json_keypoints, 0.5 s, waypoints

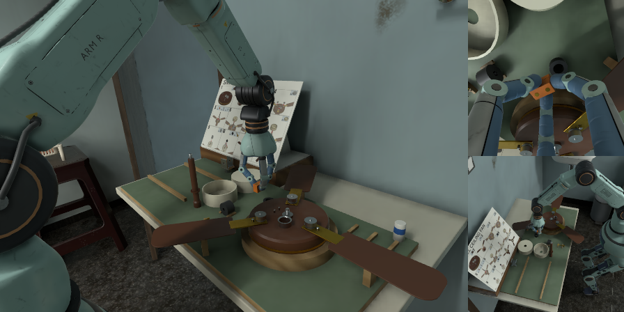R 515 15 846, 0 0 -100, 30 -95 0, 15, tips 0 -15 146, 13 7 146, -14 8 146. Base. Camera -77 -395 1198, 72 60 -35, 62 -78 -8
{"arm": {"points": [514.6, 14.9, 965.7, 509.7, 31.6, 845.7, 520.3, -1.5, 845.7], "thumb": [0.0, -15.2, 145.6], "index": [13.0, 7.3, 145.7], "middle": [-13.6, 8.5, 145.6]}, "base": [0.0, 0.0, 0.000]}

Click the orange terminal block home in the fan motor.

{"arm": {"points": [442.9, -76.0, 1000.4, 439.5, -66.2, 880.4, 445.7, -85.7, 880.4], "thumb": [0.0, -7.0, 141.6], "index": [2.8, 0.7, 139.8], "middle": [-2.6, 0.4, 139.6]}, "base": [0.1, 0.2, 0.000]}
